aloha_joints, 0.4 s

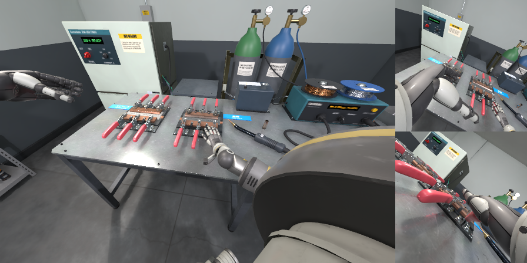R joints 0 38 -4 112 -26 -43 66, 558 -387 44, 53 -23 -82, 75 -31 58, 24, tips 46 87 63, 22 118 85, 3 129 85, -15 121 82, -34 104 70. L joints 79 36 -40 105 -101 65 -109, 610 18 412, -16 -84 -51, -99 15 6, 81, tips 13 10 103, 18 -89 104, 3 -89 105, -11 -90 102, -24 -88 86. Torso joints 232. Head -36 40. Camera 191 -48 542, 62 -45 -64, -58 -81 0
[1.372, 0.620, -0.691, 1.834, -1.758, 1.134, -1.903, 1.00, 0.013, 0.010, 0.103, 0.018, -0.089, 0.104, 0.003, -0.089, 0.105, -0.011, -0.090, 0.102, -0.024, -0.088, 0.086, 0.000, 0.665, -0.073, 1.947, -0.446, -0.757, 1.159, 0.30, 0.046, 0.087, 0.063, 0.022, 0.118, 0.085, 0.003, 0.129, 0.085, -0.015, 0.121, 0.082, -0.034, 0.104, 0.070, 0.232, -0.621, 0.699]

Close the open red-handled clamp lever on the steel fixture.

[1.376, 0.614, -0.694, 1.825, -1.760, 1.135, -1.906, 1.00, 0.013, 0.010, 0.103, 0.018, -0.089, 0.104, 0.003, -0.089, 0.105, -0.011, -0.090, 0.102, -0.024, -0.088, 0.086, -0.007, 0.584, -0.070, 1.861, -0.560, -0.662, 1.206, 0.29, 0.046, 0.087, 0.063, 0.022, 0.117, 0.085, 0.004, 0.129, 0.085, -0.015, 0.121, 0.082, -0.034, 0.105, 0.070, 0.232, -0.622, 0.699]
